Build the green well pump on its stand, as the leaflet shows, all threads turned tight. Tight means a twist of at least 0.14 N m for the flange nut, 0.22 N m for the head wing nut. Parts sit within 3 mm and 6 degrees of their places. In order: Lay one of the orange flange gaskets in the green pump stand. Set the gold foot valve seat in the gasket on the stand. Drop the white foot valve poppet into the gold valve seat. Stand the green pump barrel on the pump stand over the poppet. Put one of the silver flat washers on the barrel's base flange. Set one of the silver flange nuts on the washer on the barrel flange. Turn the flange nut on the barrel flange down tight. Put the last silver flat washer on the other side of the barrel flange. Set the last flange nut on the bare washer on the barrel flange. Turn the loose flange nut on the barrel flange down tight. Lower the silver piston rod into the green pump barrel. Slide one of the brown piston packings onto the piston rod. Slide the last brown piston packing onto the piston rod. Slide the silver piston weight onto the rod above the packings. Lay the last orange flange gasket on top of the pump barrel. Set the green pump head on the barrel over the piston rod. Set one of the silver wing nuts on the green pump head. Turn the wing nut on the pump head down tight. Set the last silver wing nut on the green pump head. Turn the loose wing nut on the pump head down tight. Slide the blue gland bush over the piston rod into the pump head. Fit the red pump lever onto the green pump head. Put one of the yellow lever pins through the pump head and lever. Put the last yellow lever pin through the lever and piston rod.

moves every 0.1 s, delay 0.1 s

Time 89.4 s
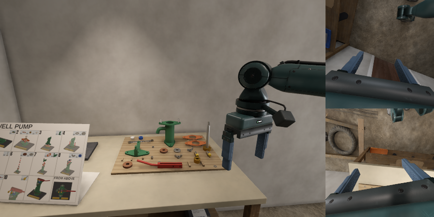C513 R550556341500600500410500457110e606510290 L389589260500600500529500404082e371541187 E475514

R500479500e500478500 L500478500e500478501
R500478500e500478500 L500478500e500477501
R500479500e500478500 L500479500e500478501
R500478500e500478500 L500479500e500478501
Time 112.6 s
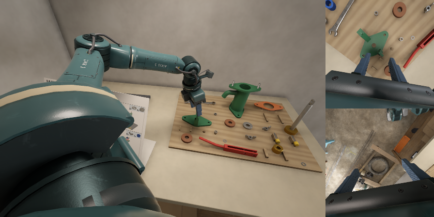C539 R622547199500600500441500581110e583500136 L541611377527596509533500406048e458539354 E554540

L559507475502492494500
L558507475502491494500
L556508475502491495500
L558508475502491495500e554504492
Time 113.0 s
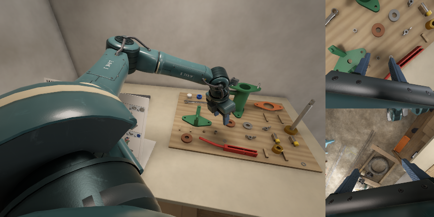C539 R622547199501600500441500581110e583500136 L566614367533593515544499410048e479542354 E554540

L557508476503491495500
L558507475503491495500
L557508475503492495500
L556507476503492495500
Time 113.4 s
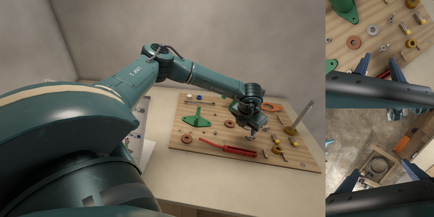C539 R622548199500600500441500581110e584500135 L590618356536590523555499417048e501546348 E554540

L551507478503492496500
L544506481503493497500
L533504486503495497500
L523503491502496498500
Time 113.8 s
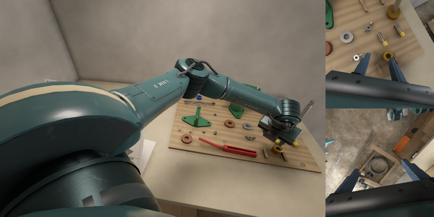C539 R622548199500600500441500581110e583500135 L610621347538588530563499423048e519551336 E554540

L512501496
hold
hold
L499500501500500499500
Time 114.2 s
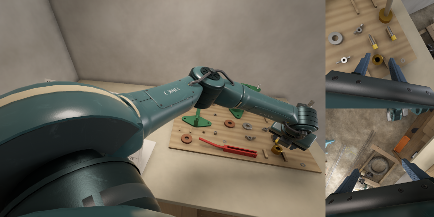C539 R622548199500600500441500581110e583500135 L615622345538587532565499424048e522551333 E554540

hold
hold
L501510501
L502520502
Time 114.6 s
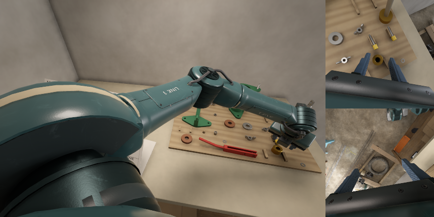C539 R622548199500600500441500581110e584500135 L615622346539586532565498424048e522552333 E554540

L501524502501500501500
L501520501
L500511500
hold
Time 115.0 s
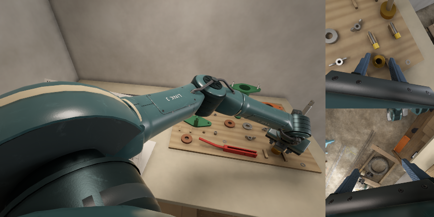C539 R622548199500600500441500581110e583500135 L615631346538587532566500425048e524557330 E554540

L500500500
L500500500500500500480
hold
hold
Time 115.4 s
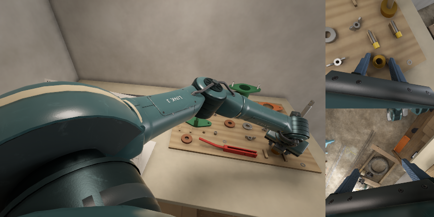C539 R622548199500600500441500581110e583500135 L615631346538587533566500424039e524557330 E554540

hold
hold
hold
L500488500
L498476501499499499500
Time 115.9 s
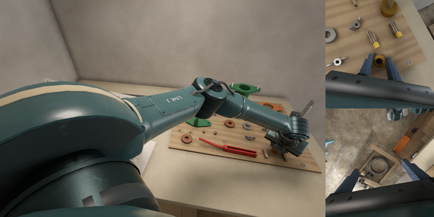C539 R622548199500600500441500581110e583500135 L615631346538587532566500424033e524556330 E554540

L485470508499494499500e487477520
L467474516500488500500
L452479524500482500500
L444485527500478500500
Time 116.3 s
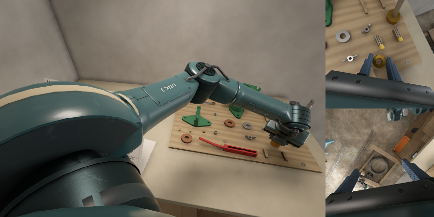C539 R622547199500600500441500581110e583500135 L606619350535586536574499432033e514547340 E554540

L439488529500476500500
L439489528500476501500
L439488529500476501500
L439488529500476500500e460489516
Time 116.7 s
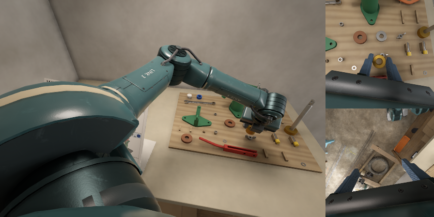C539 R622547199500600500441500581110e583500135 L582614362521587546592499460033e497542350 E554540

L439488529500476500500e459488514
L437489528500476501500
L438490527500476501500
L438491528500476500500
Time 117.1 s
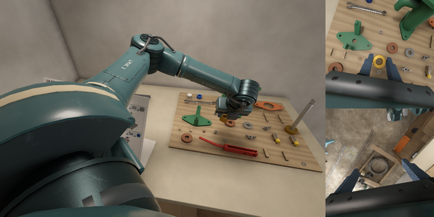C539 R622546199500600500441500581110e583500136 L556608373505587550600499493033e480538354 E554540

L437494528500476500500
L439496527500476500500
L439498526500476500500e463498498
L438500526500476501500e464498497
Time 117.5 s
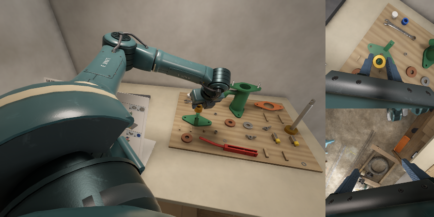C539 R622546199500600500441500581110e583500136 L530606385488587548596499527033e463538354 E554540

L439500526500477501500e466500495
L439500525500477501500e468501494
L440499525500476500500
L438499525500476500500
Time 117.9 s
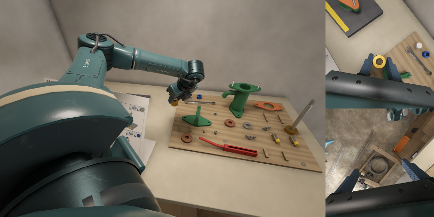C539 R622547199500600500441500581110e583500135 L504607395472587541582499558033e449539352 E554540

L439500525500477500500
L439500525500476500500
L441499524501476500500
L439500524501476501500
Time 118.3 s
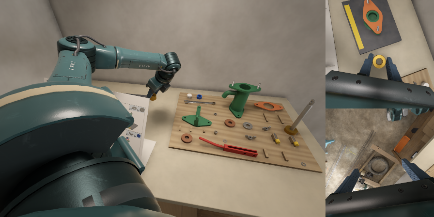C539 R622547199500600500441500581110e583500135 L479607406460587528557499582033e440540349 E554540

L441502524500478501500
L444505523500478500500
L451511520500480500500
L460518516501484500500
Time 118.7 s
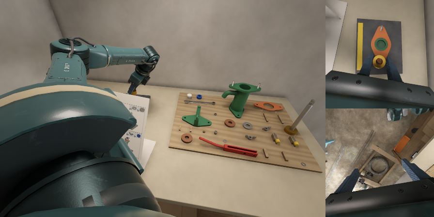C539 R622547199500600500441500581110e583500135 L454609415453587513526500597033e440541349 E554540

L477522510501491501500
L490521505
L499513501500500500500
hold
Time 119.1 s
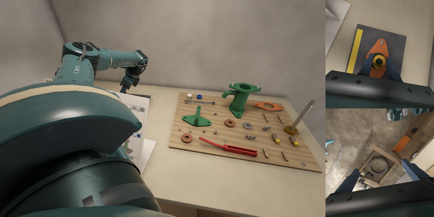C539 R622547199500600500441500581110e583500135 L445617419451587508515499599033e444544350 E554540

hold
hold
L500500500
L500502499
L500504499
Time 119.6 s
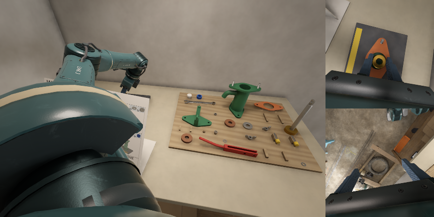C539 R622547199500600500441500581110e583500135 L445618419451587508515499599033e444544350 E554540

L500506499
L500506500
L500505500
L500505500
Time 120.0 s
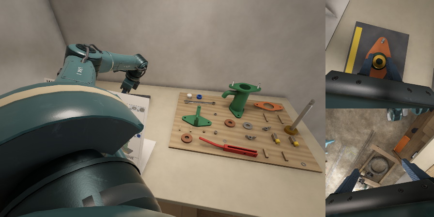C539 R622547199500600500441500581110e583500135 L445621419451587508515499599033e444545350 E554540

L500506500e505498502
L500506500e505498502
L501504500e503500501
Le500503500
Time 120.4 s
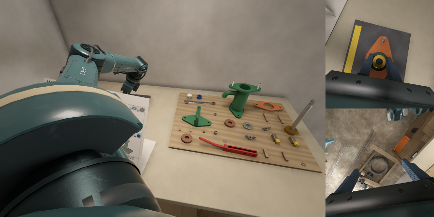C539 R622547199500600500441500581110e583500135 L445623419451587508515499599033e446544351 E554540

L500501500
hold
L500501500
L500501500500500500510
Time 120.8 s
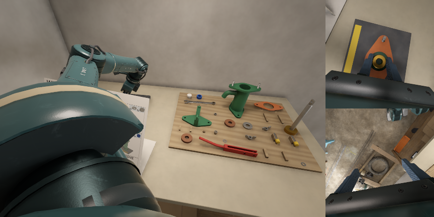C539 R622547199500600500441500581110e583500136 L445623419451587508515499599033e446545351 E554540

L500501500500499500508
hold
L500501500500500500500
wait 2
L500489500
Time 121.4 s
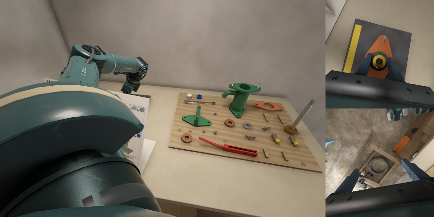C539 R622547199500600500441500581110e583500136 L445623419451587508515500599041e446545351 E554540

L497476500
L482470501500504500500
L466473502500508500500
L455478503500509500500
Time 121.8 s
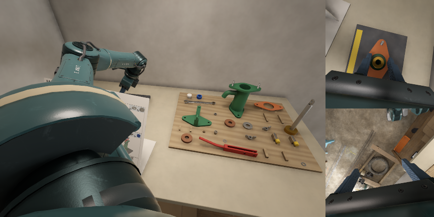C539 R622547199500600500441500581110e583500136 L441614419451587510518499598041e437541348 E554540

L455484503500509500500
L464489503500508500500
L474492502500506500500
L486496501
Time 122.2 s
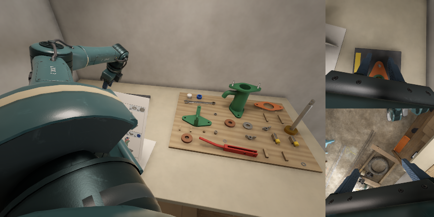C539 R622547199500600500441500581110e583500136 L424607420453587516530499595041e427540342 E554540

L496499500500501500500
hold
hold
B500500499
B503498490
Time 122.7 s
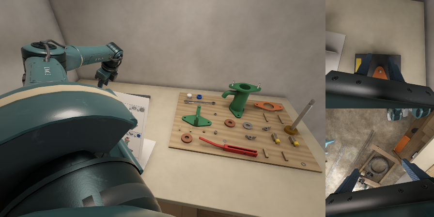C539 R622547199500600500441500581110e583500135 L422607420453587516532499595041e426540341 E554540

L500500500 B507494473
B511490455
B514487442
B516485436
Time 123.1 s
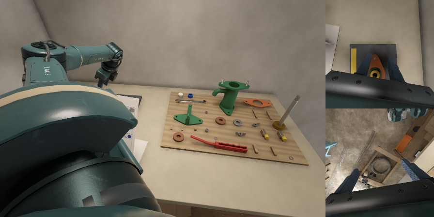C539 R622547199501600500441500581110e582500133 L422607420454587516532499595041e430540343 E554540

B516486439
B513488449
B509492464
B504496482
